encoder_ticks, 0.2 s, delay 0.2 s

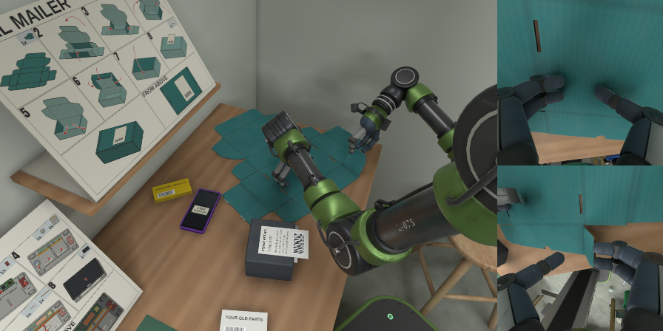R joints 11 5 99 64 -108 94, 483 -149 67, 1 37 -93, 8 -93 -37, 38, tips 0 -30 129, 12 25 129, -12 25 128. L joints -14 16 82 36 -85 108, 554 41 5, 0 3 -100, 6 -100 -3, 40, tips 0 28 129, 12 -29 131, -12 -29 131. Torso joints 578. Camera 63 541 740, 59 -41 -70, -58 -81 -1
2168,2110,3171,2780,817,3121,38,0,-30,129,12,25,129,-12,25,128,1891,2230,2979,2462,1076,3281,40,0,28,129,12,-29,131,-12,-29,131,578

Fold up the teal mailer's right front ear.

2208,2120,3124,2755,799,3065,43,0,-30,130,12,29,132,-12,30,133,1884,2233,2960,2449,1087,3282,56,0,44,134,12,-28,130,-12,-29,131,577
